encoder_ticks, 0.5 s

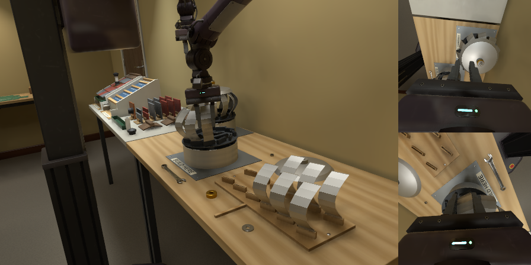R joints 84 23 -117 115 -67 -19 121, 325 -70 930, 3 -2 -100, -86 51 -4, 34. L joints 130 53 -138 96 -74 21 35, 496 358 1132, 0 0 -100, 100 0 0, 22. Torso joints 868. Base. Camera -114 -897 1183, 42 86 -29, 88 -46 -8
3005,2305,722,3356,1285,1837,3427,34,3526,2654,482,3136,1208,2290,2452,22,868,0,0,2048

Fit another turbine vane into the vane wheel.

2988,2297,712,3335,1295,1825,3416,22,3526,2654,482,3136,1208,2290,2452,22,868,0,0,2048
